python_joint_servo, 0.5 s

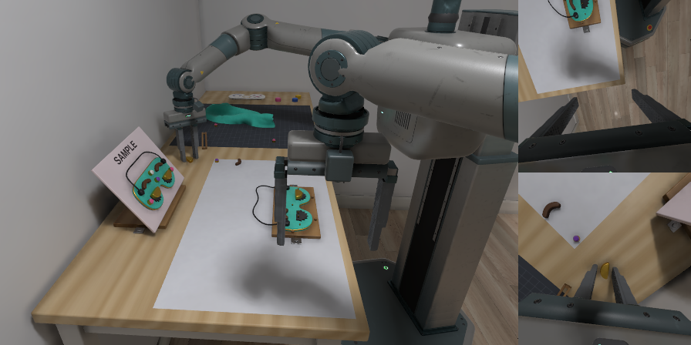R joints 102 34 -121 80 -75 68 -76, 702 -270 16, 0 0 -100, 89 45 0, 35. L joints 125 74 -113 122 -77 94 -57, 457 424 183, 0 0 -100, -97 24 0, 128. Torso joints 621. Base. Camera 621 823 516, -13 -88 -47, -99 15 0
right.servo_j([1.775, 0.586, -2.114, 1.390, -1.308, 1.185, -1.329])
right.gripper.move(0.035)
left.servo_j([2.184, 1.289, -1.974, 2.121, -1.336, 1.648, -1.002])
left.gripper.move(0.128)
torso.move(0.621)
base.move(0.000, 0.000, 0.000)

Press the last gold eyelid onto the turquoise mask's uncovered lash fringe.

right.servo_j([1.774, 0.585, -2.114, 1.390, -1.308, 1.185, -1.329])
right.gripper.move(0.000)
